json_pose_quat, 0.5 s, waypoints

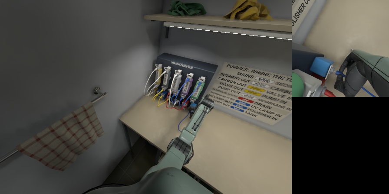R 98 -741 57, 69 -34 -64, -68 1 -73, 1, tips 23 40 128, 25 65 131, 8 54 75, -14 52 67. Base. Head -54 43. Camera 79 -66 756, 43 -59 -68, -81 -59 0
{"arm": {"position": [0.098, -0.741, 0.057], "rotation": [0.169, -0.589, 0.689, -0.388], "gripper": 0.001, "thumb": [0.023, 0.040, 0.128], "index": [0.025, 0.065, 0.131], "middle": [0.008, 0.054, 0.075], "ring": [-0.014, 0.052, 0.067]}, "base": [0.000, 0.000, 0.000], "head": [-0.944, 0.749]}

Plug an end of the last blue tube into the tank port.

{"arm": {"position": [0.100, -0.747, 0.057], "rotation": [0.172, -0.585, 0.691, -0.389], "gripper": 0.000, "thumb": [0.026, 0.052, 0.122], "index": [0.027, 0.053, 0.124]}, "base": [0.000, 0.000, 0.001]}
